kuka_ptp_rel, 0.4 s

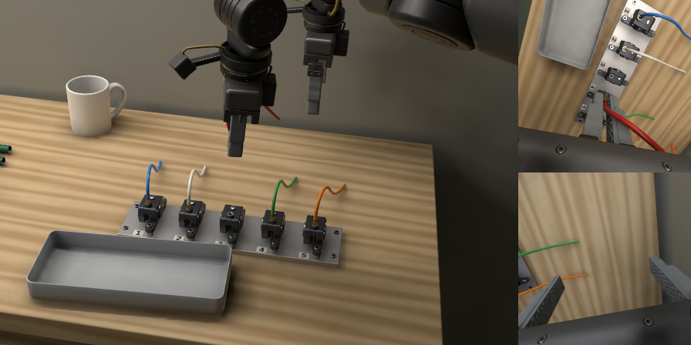R joints 112 -24 135 90 54 19 -155, 579 -257 151, 0 0 -100, 0 -100 0, 110. L joints 100 -14 -119 33 -74 30 152, 670 22 194, 8 -4 -100, 20 -98 6, 7. Torso joints 806. Camera 507 918 753, 12 -82 -55, -99 -17 4

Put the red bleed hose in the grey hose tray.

L: PTP_REL {A1 1.24, A2 1.63, A3 -3.66, A4 5.03, A5 4.56, A6 2.20, A7 -15.81}
L: GRIP(0.0)
